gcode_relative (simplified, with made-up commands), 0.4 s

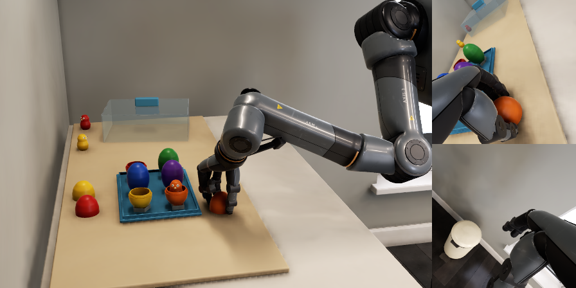R 428 -183 991, 0 0 -100, 100 0 0, 96, tips 17 -13 122, 29 106 123, 6 107 125, -18 107 121. L 53 606 852, 0 0 -100, -98 -18 0, 43, tips 16 -17 123, 26 -77 125, 6 -77 124, -13 -40 62. Base. Camera -968 1015 1386, 88 -34 -34, -36 -93 -1

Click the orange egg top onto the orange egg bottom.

T2 G91 G1 X5.1 Y11.3 Z42.9 A0.1 B0.0 C5.3 S28.1
T2 M100 (ring) -0.1 -0.5 -2.9
